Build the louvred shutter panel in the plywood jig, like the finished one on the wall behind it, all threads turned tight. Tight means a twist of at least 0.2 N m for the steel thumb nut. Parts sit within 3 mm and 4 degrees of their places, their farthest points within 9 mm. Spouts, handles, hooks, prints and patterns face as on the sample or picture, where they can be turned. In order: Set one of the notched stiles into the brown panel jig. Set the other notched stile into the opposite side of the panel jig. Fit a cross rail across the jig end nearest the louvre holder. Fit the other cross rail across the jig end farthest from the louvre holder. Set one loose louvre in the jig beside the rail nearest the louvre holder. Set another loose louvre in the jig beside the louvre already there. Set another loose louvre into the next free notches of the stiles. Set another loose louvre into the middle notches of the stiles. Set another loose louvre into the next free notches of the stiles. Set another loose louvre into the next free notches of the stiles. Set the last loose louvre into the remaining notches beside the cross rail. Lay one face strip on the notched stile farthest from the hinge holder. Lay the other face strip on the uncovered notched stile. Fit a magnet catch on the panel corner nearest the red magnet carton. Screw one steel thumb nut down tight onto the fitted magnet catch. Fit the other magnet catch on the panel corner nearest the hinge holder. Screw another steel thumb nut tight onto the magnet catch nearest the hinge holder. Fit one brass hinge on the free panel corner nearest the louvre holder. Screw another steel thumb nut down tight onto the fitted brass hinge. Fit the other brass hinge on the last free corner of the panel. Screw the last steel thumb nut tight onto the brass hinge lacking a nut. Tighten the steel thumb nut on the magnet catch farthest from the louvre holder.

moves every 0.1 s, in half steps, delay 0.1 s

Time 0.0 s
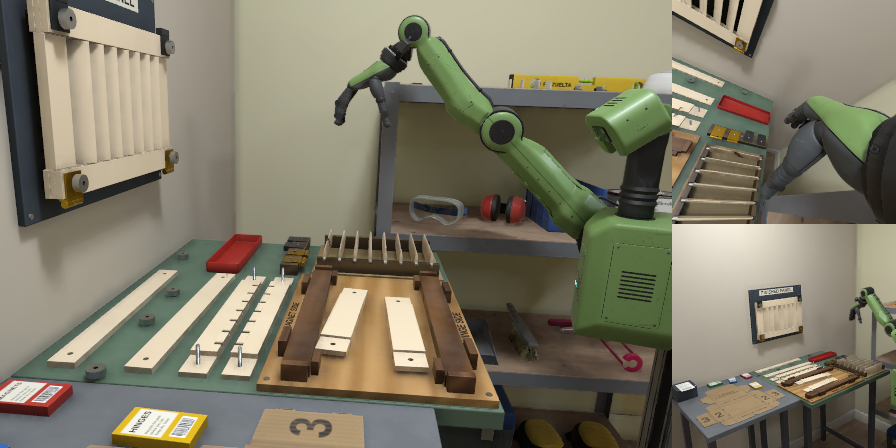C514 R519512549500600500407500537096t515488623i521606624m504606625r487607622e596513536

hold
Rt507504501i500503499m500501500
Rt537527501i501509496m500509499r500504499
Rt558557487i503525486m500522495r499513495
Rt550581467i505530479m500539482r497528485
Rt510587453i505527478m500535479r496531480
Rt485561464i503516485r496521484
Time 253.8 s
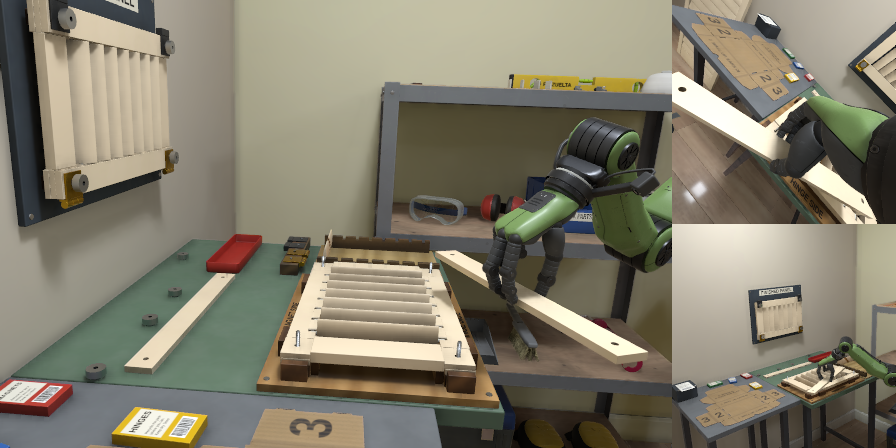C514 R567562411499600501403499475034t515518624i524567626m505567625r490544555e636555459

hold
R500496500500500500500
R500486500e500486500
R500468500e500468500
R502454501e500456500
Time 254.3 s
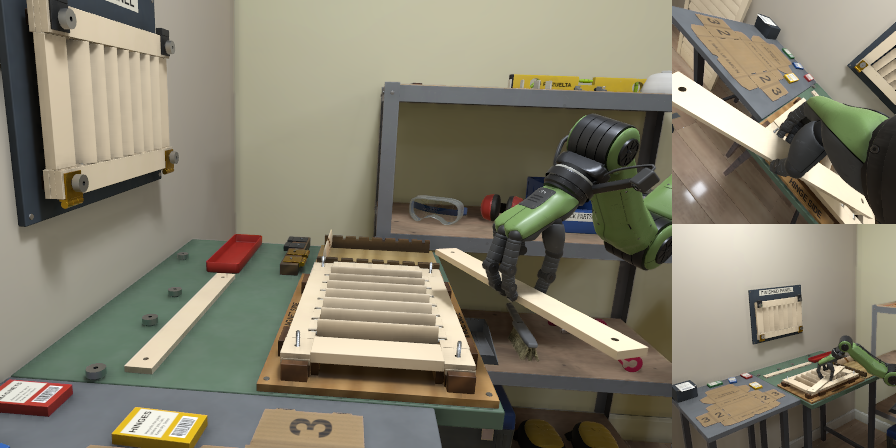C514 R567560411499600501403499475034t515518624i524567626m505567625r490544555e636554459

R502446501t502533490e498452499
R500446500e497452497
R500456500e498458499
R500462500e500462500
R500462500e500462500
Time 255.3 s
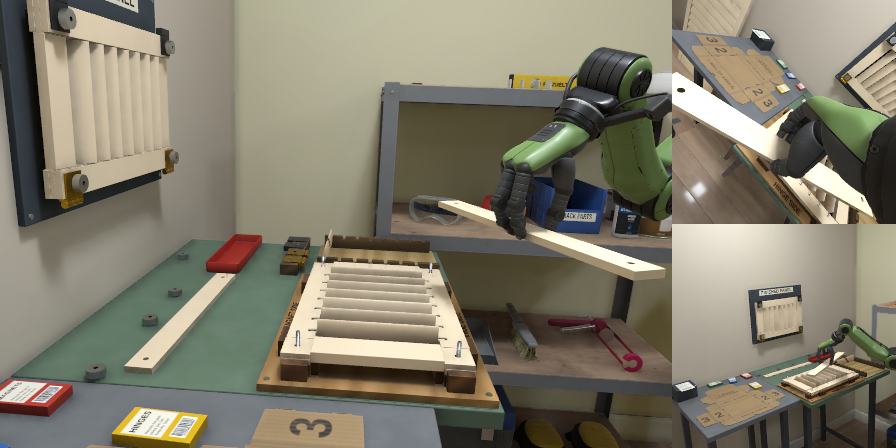C514 R567539411499600501403499474034t515518624i524567626m505567625r490544555e636532459

hold
hold
R490510518499506502500
R478528537501512503500
R468544555501518503500
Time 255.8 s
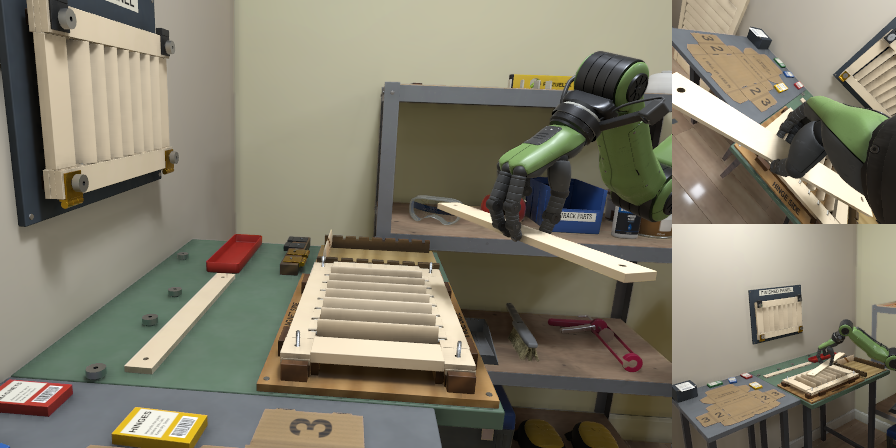C514 R566541413498600501403498478034t515518624i524567626m505567625r490544555e636533460

R462550566501522504500
R461554569501524504500
R461554569501522504500
R462554572501520504500
R463554570500518506500
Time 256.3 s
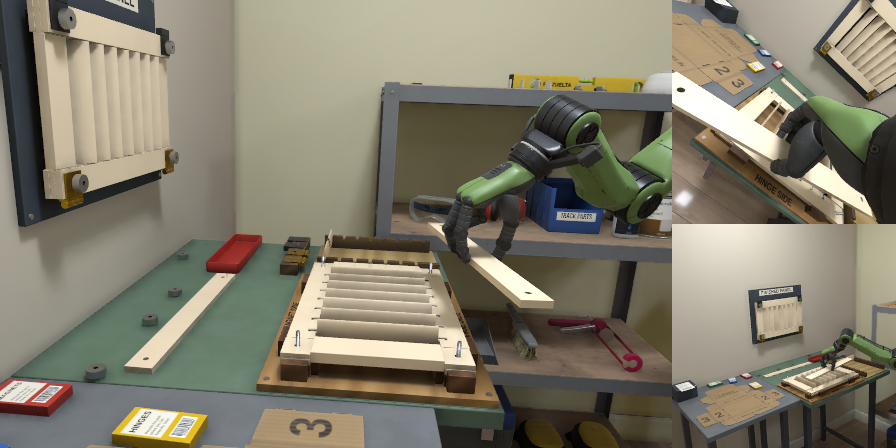C514 R556556431495600503400495497034t515518624i524567626m505567625r490544555e635537473

R470552562500516506500
R478546550499512504500
R485536533499508502500
R491526522499506502500
R496512513
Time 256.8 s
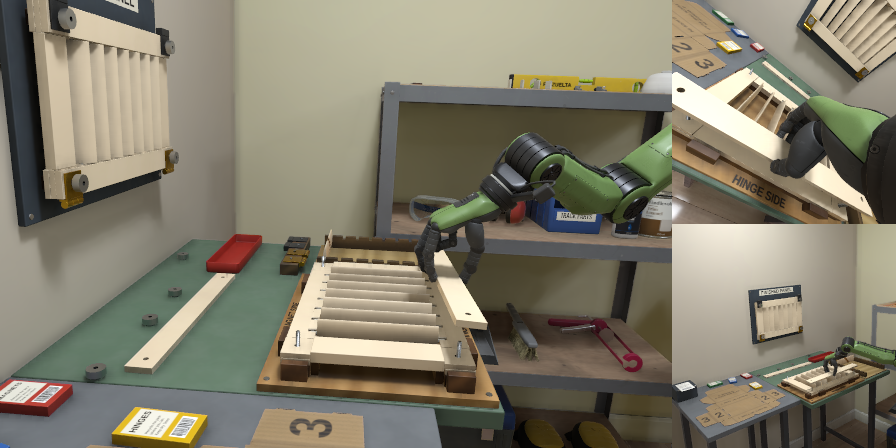C514 R549568444492600503401492509034t515518624i524567626m505567625r490544555e636539483

R500502506
R502498501
hold
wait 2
R500502500
R500506500
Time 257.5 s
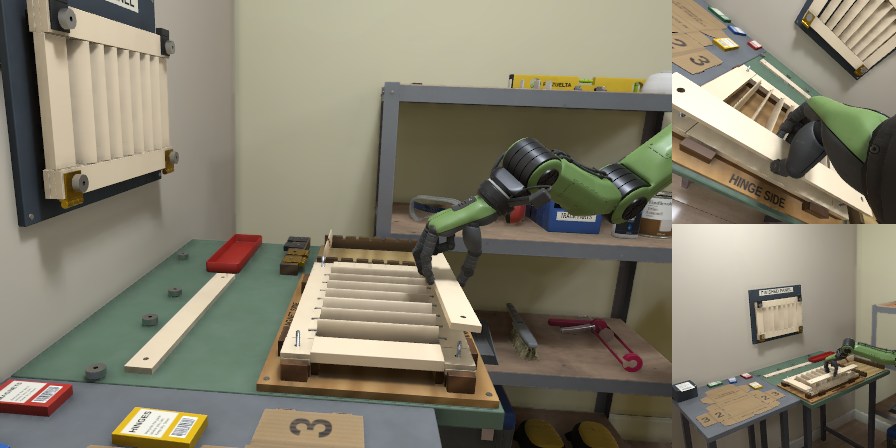C514 R549569445492600503401491510034t515518624i524567626m505567625r490544555e636539484

R502510501
R502512501499502497500
R502514501
R503514499
R502512501
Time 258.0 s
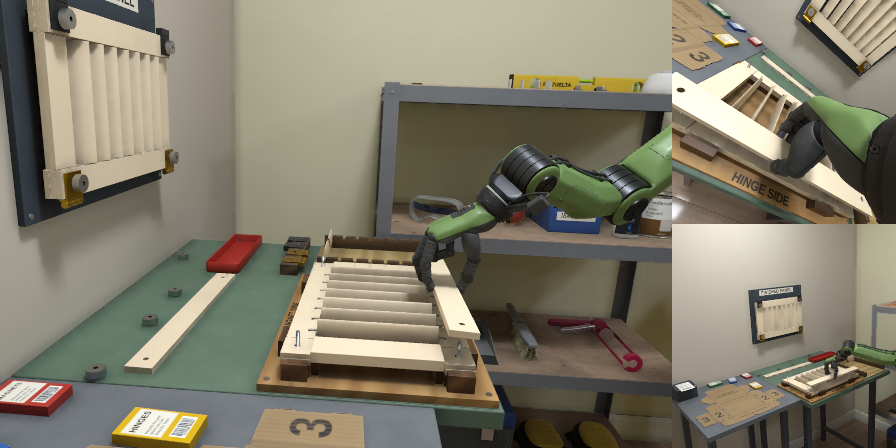C514 R549573445493600502401493511034t515518624i524567626m505567625r490544555e637539484

R500508500501502498500
R500506500t502533490i497482494m500484493
R500504500500500500500
hold
hold
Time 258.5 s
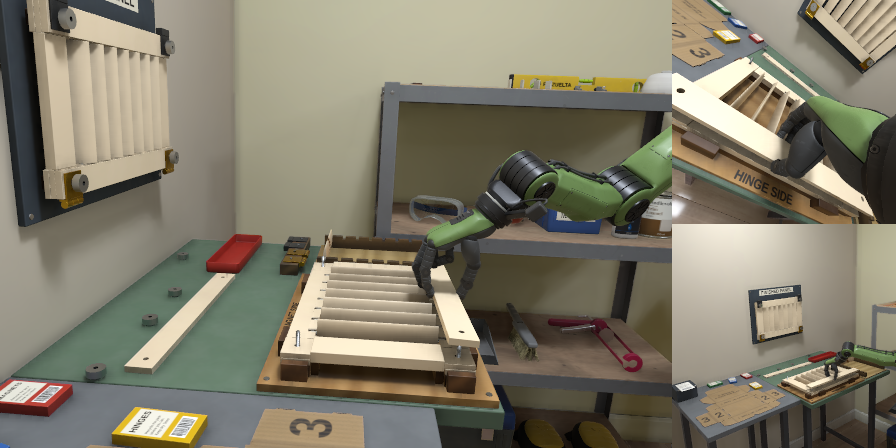C514 R549575445494600502401494511034t514518624i524567626m506567625r490544555e637540484

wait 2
R500502500
R502506501
R502510501
R500510500498500499500
hold
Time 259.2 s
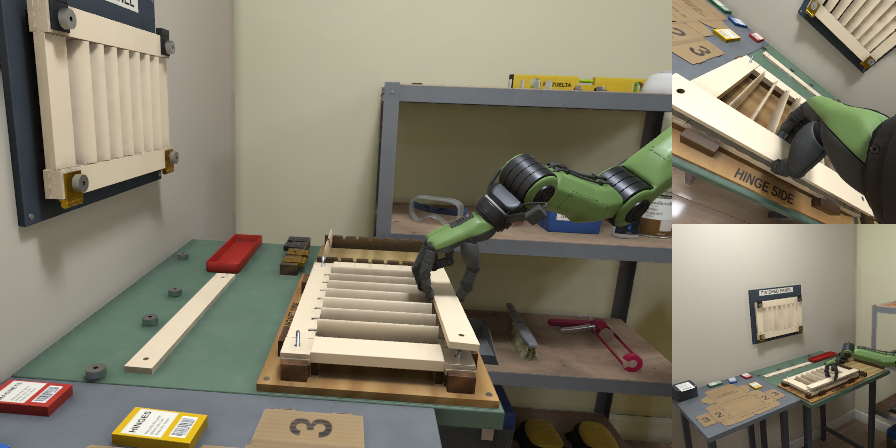C514 R549576446494600502401494511034t514518624i524567626m506567625r490544555e637540484

hold
R501498498500500500500
hold
R502500501
R502506501
R502512501
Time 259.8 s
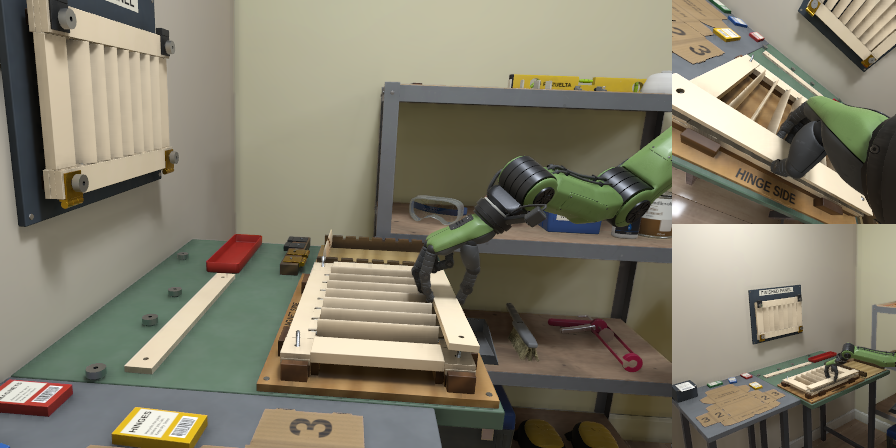C514 R549577445494600501401494511034t514518624i524567626m506567625r490544555e638540484

R501514498499500497500
R501512498
R500506500
hold
hold
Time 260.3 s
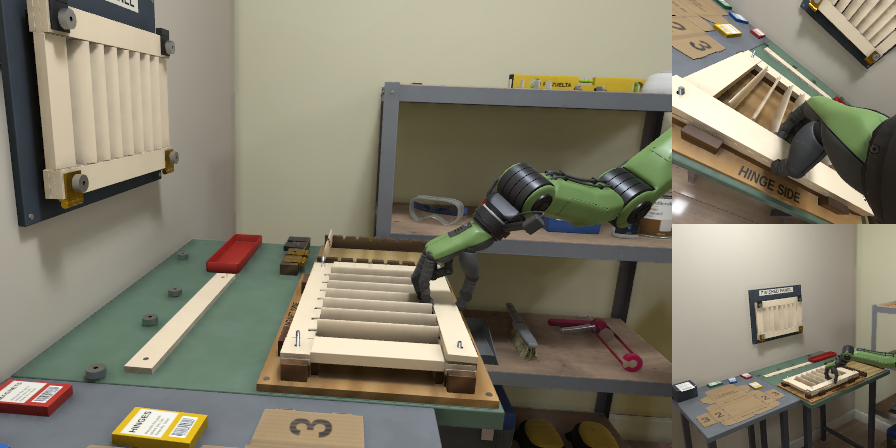C514 R549580445495600501401495512034t514518624i524567626m506567625r490544555e638541483

hold
R501500498t501525494i498486496m500488495
Rt500509499i500495499m500496499
Rt500499500i500501500m500501500
Rt500498500i500502500m500502500
Rt500497500i500503500m500503500
Rt500497500i500504500m500504500
Rt500496500i500510500m500508500r500498504
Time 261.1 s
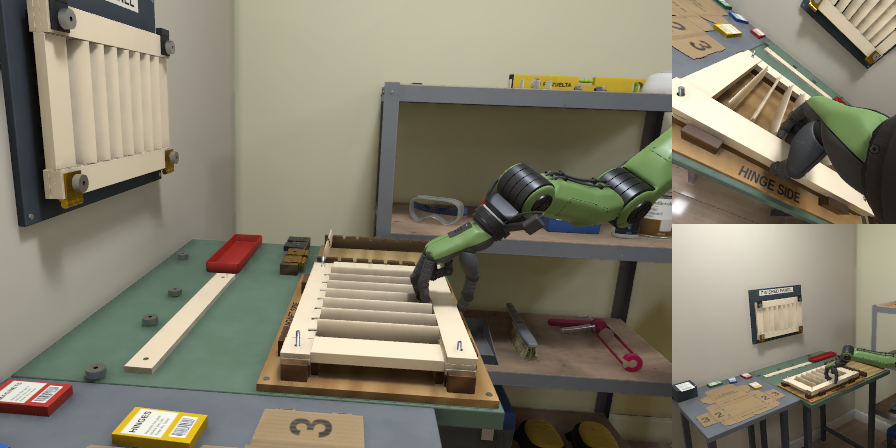C514 R549580445495600501401495512040t514515624i524569626m506570625r490544555e638541483

Rt501500500i500508500r500499505
Rt501502500i500505499r500499505
Rt501503500r500499506
hold
Rr500498504
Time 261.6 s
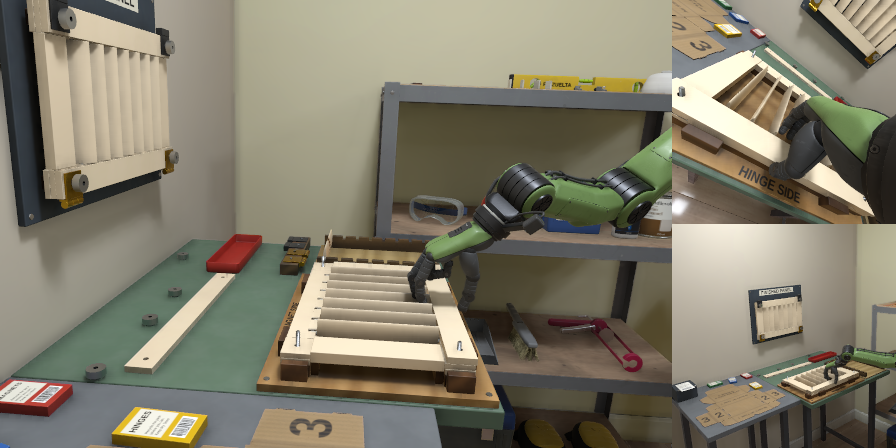C514 R549580445495600501401495511049t515514624i524578625m506578625r490542562e638541483

Rt500501500r500499502
hold
Rr500500501
R500498500m500501500
R500484500499500502500
R500468500501500503500
R502452501502504501500
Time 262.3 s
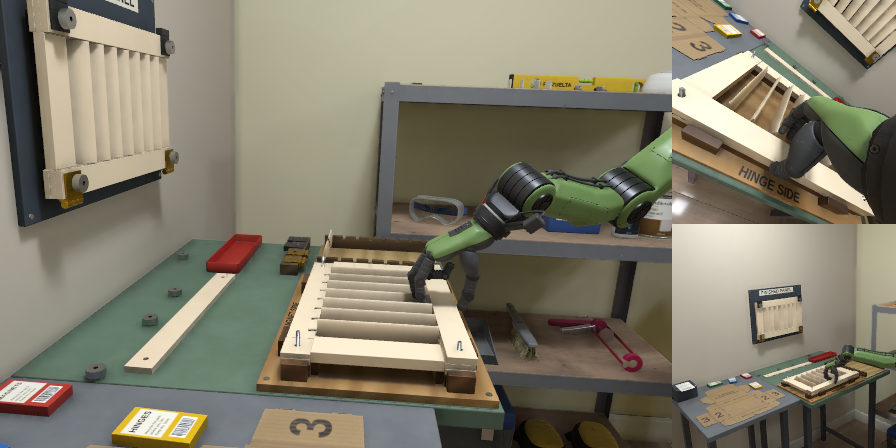C514 R549579445494600501401494512048t515516624i524578625m506578626r490540566e638541483

R500444500501506498500
R500462500500506500500
R500486500500502500500
hold
hold
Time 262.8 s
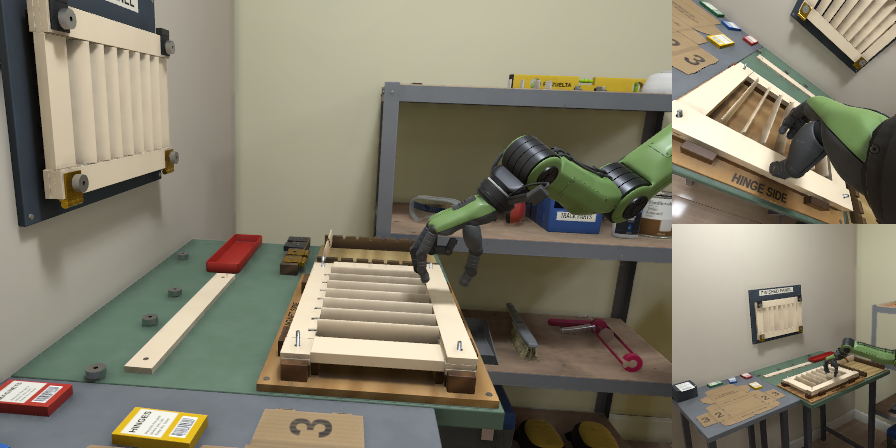C514 R549569445494600502401494515048t515516624i524578625m506579626r490540566e636538483

B500500499
B504500494
B510500483
B518500470
R496504501 B525499458
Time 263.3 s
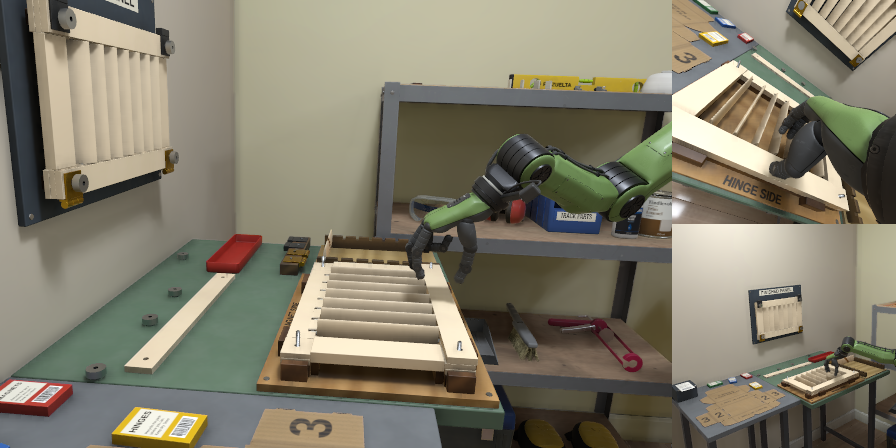C514 R547569450494600502402494518048t515516624i524578625m506579626r490540566e635538484

B532499448
R499502502 B537498440
B541498433
B544497427
B546497425
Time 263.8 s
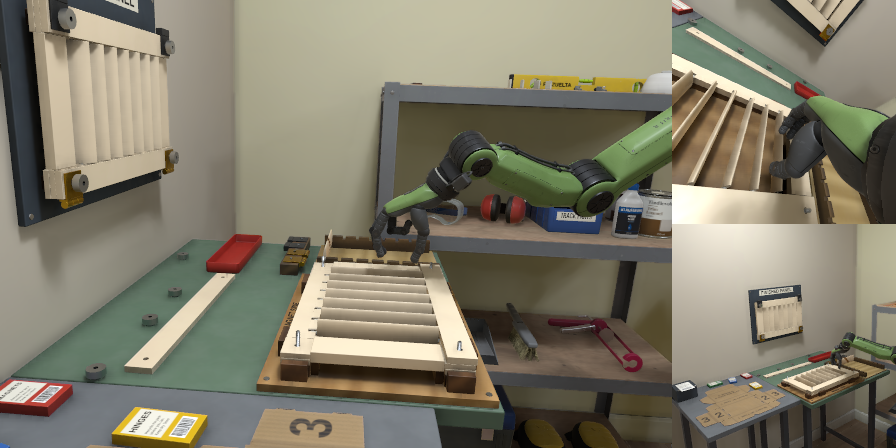C514 R533569481495600503408494539048t515516624i524578625m506579626r490540566e627538494

B547497424
R499500502 B547497425
B545497426
B542497432
B538497438
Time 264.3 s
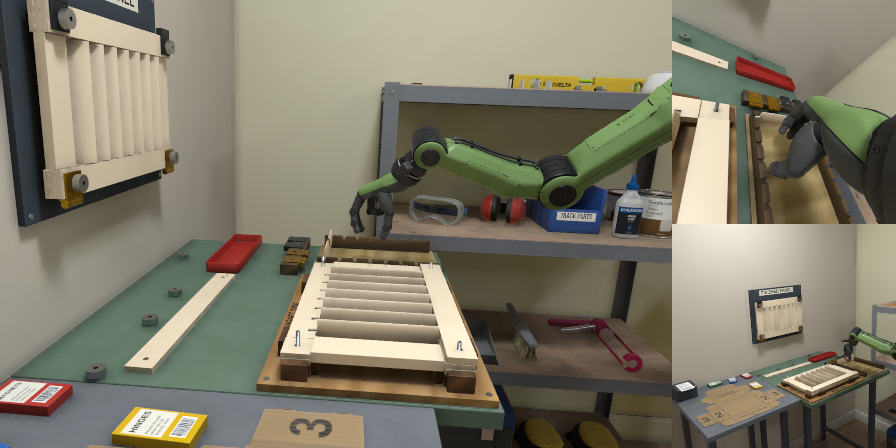C514 R525569524496600505423494563048t515516624i524578625m506579626r490540566e619538510

B533498448
R501498498 B526498459
B520499469
B513499479
R503498499 B506499492
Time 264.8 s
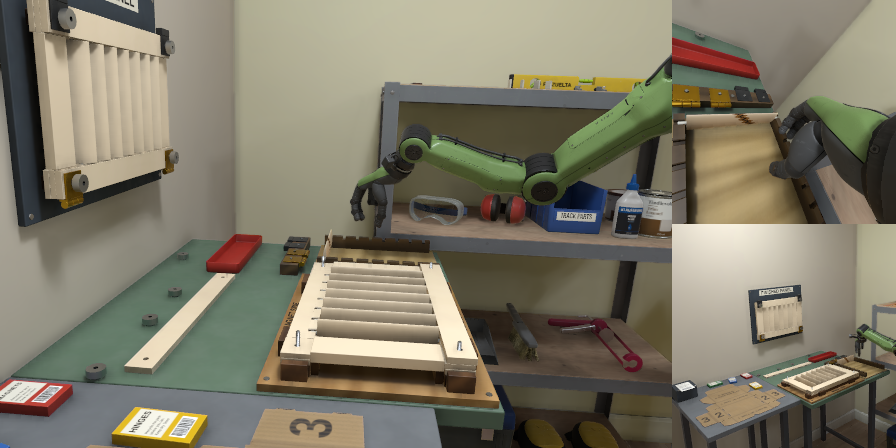C514 R526569550497600505435494575048t515516624i524578625m506579626r490540566e617538522

B507499503
B518499514
B532500525
R489506496 B545501536
R489506494 B554502543
